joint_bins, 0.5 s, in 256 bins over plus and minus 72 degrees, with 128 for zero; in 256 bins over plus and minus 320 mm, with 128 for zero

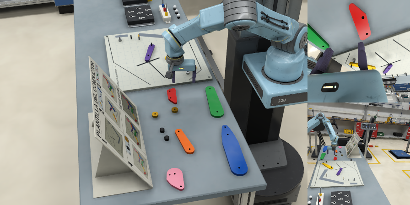R joints 51 53 -61 118 48 60 27, 35 -443 74, 0 0 -100, -23 -97 0, 68. Torso joints 514. Base. Camera 1344 -707 1061, -76 10 -64, 17 98 -5

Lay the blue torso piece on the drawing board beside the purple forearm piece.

92 128 125 133 131 128 151 242 128 128 128 128
